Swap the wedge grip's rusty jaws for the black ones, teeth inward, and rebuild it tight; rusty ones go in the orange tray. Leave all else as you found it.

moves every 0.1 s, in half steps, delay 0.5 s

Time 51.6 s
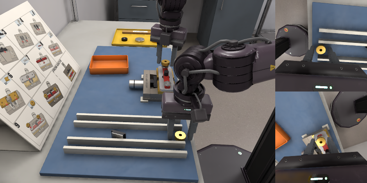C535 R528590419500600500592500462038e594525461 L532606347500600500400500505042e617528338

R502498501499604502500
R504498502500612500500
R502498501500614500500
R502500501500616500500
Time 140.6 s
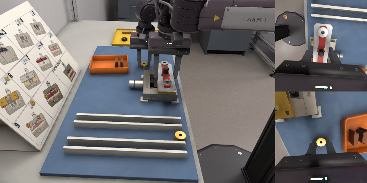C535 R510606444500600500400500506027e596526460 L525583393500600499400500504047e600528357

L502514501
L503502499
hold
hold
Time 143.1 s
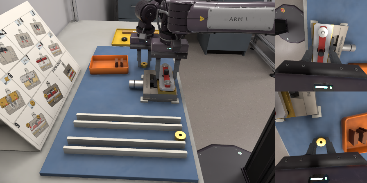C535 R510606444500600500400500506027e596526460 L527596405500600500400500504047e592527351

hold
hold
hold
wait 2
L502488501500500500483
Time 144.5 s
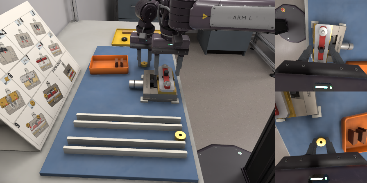C535 R510604444500600500400500506027e596527460 L528590402500600501400500504051e597528353

R524474473500400500500 L515514372
R525476472501402498500 L513516382
R523478471501404498500 L512522394
R523478471498402499500e492498488 L510526420498502499500
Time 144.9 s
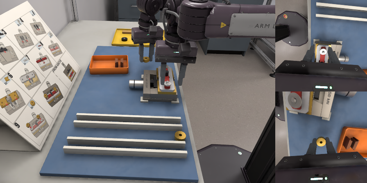C535 R512598441500600500405500467027e598527461 L529590383500600501400500504042e603529350

R523476471498398499500e494498484 L507530453
R525478472500400500500e488496482 L504524480
R522480473500404500500e492498477
R524480473501406498500e506500470 L502500501
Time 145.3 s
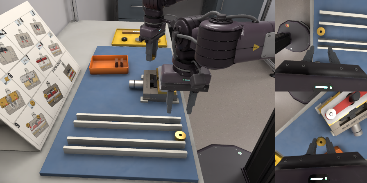C535 R517592434500600501464501407027e597527462 L531595353500600501400500504042e611529339

R527480472501404498500e511500468
R525486472500412500500e510500476
R522494474500430500500e504500484
R517502481500454500500
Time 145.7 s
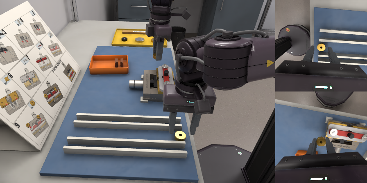C535 R522588427499600500539501408027e597527458 L532600346500600500400500505042e611528332

R511514489498474499500
R505516498498488499500
R504508502
hold
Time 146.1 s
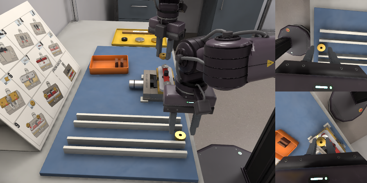C535 R527585421500600501587501451027e600527453 L532600346500600500400500505042e611528331

L504498502
hold
hold
hold
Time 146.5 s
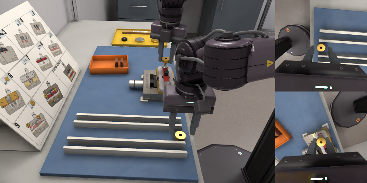C535 R528588419500600500593500463027e598527455 L532600346500600500400500505042e611528331

R500498504 L500498504
hold
hold
hold
R501504503 L503514503
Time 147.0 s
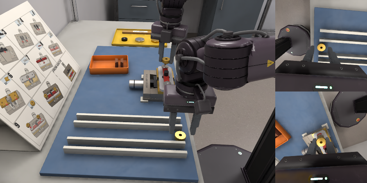C535 R528588419500600500593500462027e598527456 L532600346500600500400500505042e611528331

R501510503 L503530503
R501510503 L501530503
R502508501500504500500 L501520503
R502504501500522500500 L502510501
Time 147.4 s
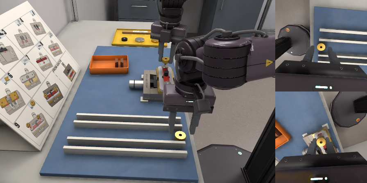C535 R528588419500600500593500462027e598527456 L532600347500600500400500505042e610528332

R502502501500546500500
R502502501500578500500
R502502501500604500500
R502502501500614500500
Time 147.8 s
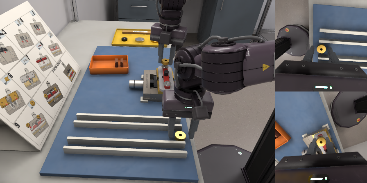C535 R528590419500600500592500462027e597527459 L532606347500600500400500505042e609527327

R501502503500616500500
R501502503500618500500
R501502503500618500500
R501502503500616500500
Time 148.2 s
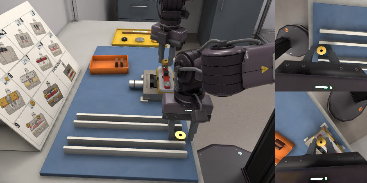C535 R528590419500600500566500425027e602528457 L532606347500600500400500505042e609527327

R501502503500618500500
R501502503500618500500
R501502503500616500500
R501502503500616500500
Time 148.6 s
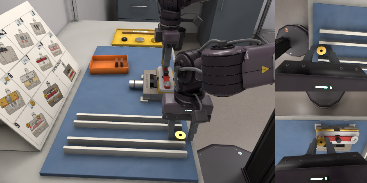C535 R528590419500600500484500401027e607529457 L532606347500600500400500505042e609527327

R501502503500618500500
R501502503500618500500
R501502503500618500500
R501502503500616500500
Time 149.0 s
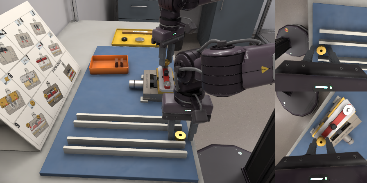C535 R528590419500600500413500451027e610529457 L532606347500600500400500505042e609527327

R501502503500616500500
R501502503500618500500e485496483
R501502503500618500500
R501502503500618500500
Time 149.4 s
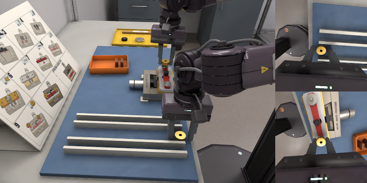C535 R528590419500600500407500537027e610529456 L532606347500600500400500505042e609527327

R501502503500618500500
R501502503500616500500
R501502503500616500500
R501502503500618500500e489496480
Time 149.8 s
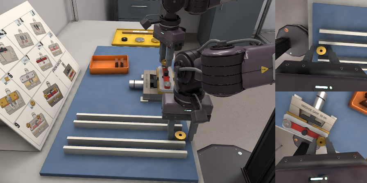C535 R528590419500600500471500596027e608529454 L532606347500600500400500505042e609527327

R501500503500618500500e496498494
R501500503500618500500e497498497
R501498503500616500500e495498496
R501498503500616500500e494500498
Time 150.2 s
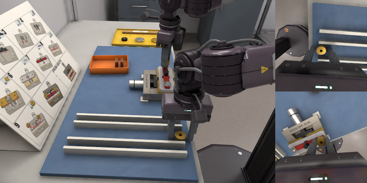C535 R528590419500600500556500583027e604528449 L532606347500600500400500505042e609527327

R501496503500616500500e494498498
R501496503500616500500e494498500
R501494503500612500500e494498500
R501494503500588500500e493498501
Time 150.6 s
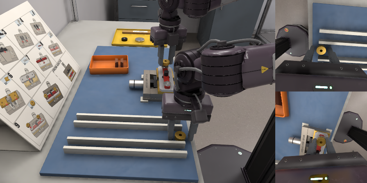C535 R528590419500600500600500507027e604528448 L532606347500600500400500505042e609527327

R501492503500560500500 L504498502499500502460
R501492503500532500500e492498503 L504498502499500502460
L502498501500500500460
hold
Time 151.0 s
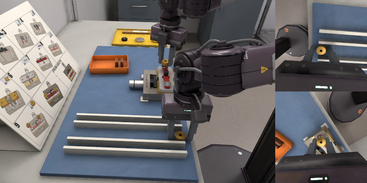C535 R528590419500600500569500427027e604528448 L532606347500600500400500505042e609527327

L501498503500500500462
hold
hold
L504498502
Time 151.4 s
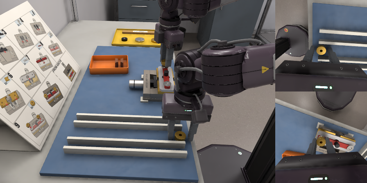C535 R528590419500600500536500407027e604527448 L532606347500600500400500505042e610527326

hold
hold
hold
hold
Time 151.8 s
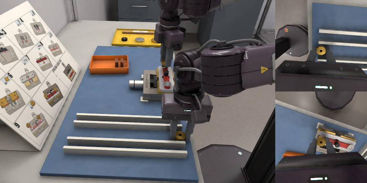C535 R528590419500600500536500407027e604527448 L532606347500600500400500505027e609527326

hold
R501492503500500500511
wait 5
R500502500500486500500
R502504501500460500500
R504504502500430500500
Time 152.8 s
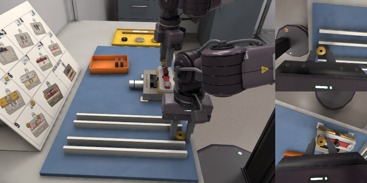C535 R528589419500600500535500406038e604527448 L532606347500600500400500505027e610526326

R504500502500404500500
R501498503500390500500
R501498503498386499500
R503500503498386499500
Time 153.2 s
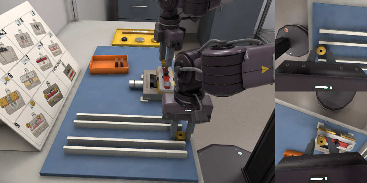C535 R528590419500600500544500410038e604528449 L532606347500600500400500505027e609527326

R502498501499386502500
R502498501499386502500
R504498502498386499500
R502498501498386499500
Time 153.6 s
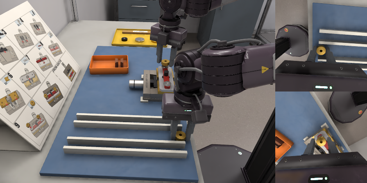C535 R528590419500600501594500465038e607529453 L532606347500600500400500505027e609527326

R502500501500386500500
R504500502500386500500
R503498503500386500500
R501498503500386500500
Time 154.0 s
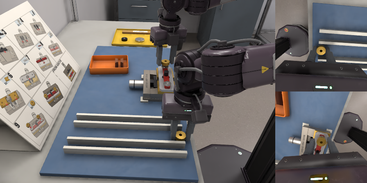C535 R528590419500600501586500551038e610529456 L532606347500600500400500505027e609527326

R502500501500386500500
R502500501500386500500
R502498501500386500500
R502498501500386500500
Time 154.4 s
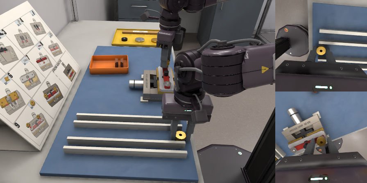C535 R528590419500600500515500599038e610529457 L532606347500600500400500505027e609527326

R502498501501386498500
R502498501501384498500
R501498503498386499500e463494500
R503500503498386499500
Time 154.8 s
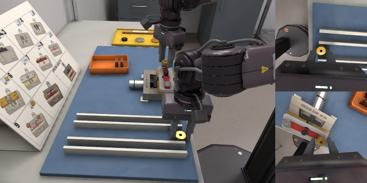C535 R528590419500600501432499574038e608529458 L532606347500600500400500505027e609527326

R504500502500386500500
R504498502500386500500e477494503
R502498501500386500500e495498496
R502498501500386500500e497500497
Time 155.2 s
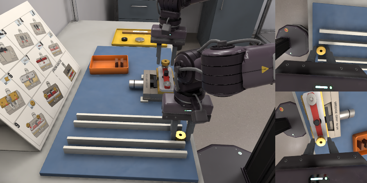C535 R528590419500600501400500493038e602528458 L532606347500600500400500505027e609527326

R502498501500386500500e496498498
R502498501500398500500e498498499
R504498502500420500500e498500499
R503498503500448500462
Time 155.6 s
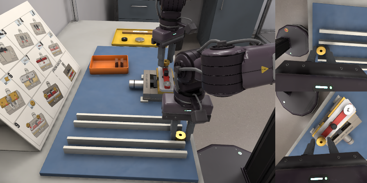C535 R528590419500600500443500418038e598527459 L532606347500600500400500505027e610527326

R501500503500478500500
hold
R502498501
hold
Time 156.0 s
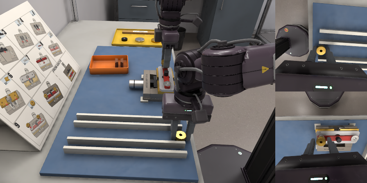C535 R528590419500600501520500402038e598527458 L532606347500600500400500505027e610527326

hold
hold
hold
R503498503500514500500
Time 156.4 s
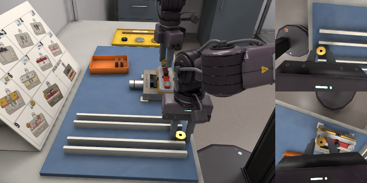C535 R528590419500600501536501407037e597527459 L532606347500600500400500505027e610527326

R503498503500538500500
R502498501500568500500
R502498501500596500500
R502498501499610502500
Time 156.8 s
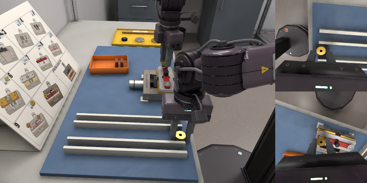C535 R528590419500600501535500406027e597527458 L532606347500600500400500505027e610527326

R502498501500616500500
R502498501500616500500
R502498501499616502500
R502498501500616500500
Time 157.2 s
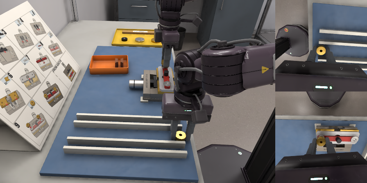C535 R528590419500600500486501401027e601528457 L532606347500600500400500505027e610527326

R502498501500616500500
R502498501500614500500
R502498501500614500500
R501498503500614500500
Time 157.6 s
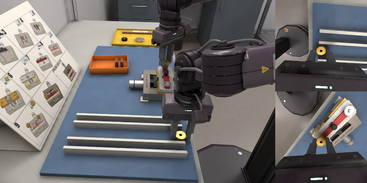C535 R528590419500600500414500448027e607529457 L532606347500600500400500505027e609527326

R501498503500614500500
R501498503500616500500
R501498503500616500500
R501498503500614500500
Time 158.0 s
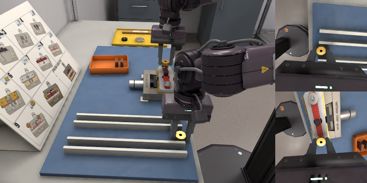C535 R528590419500600500406500535027e610529457 L532606347500600500400500505027e609527326

R501500503500614500500
R501500503500614500500
R501500503500614500500e481496479
R501500503500616500500
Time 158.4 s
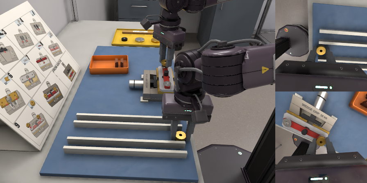C535 R528590419500600500469500595027e610529456 L532606347500600500400500505027e609527326

R501500503500616500500
R501500503500614500500
R501500503500614500500e482492475
R501500503500614500500e490496487
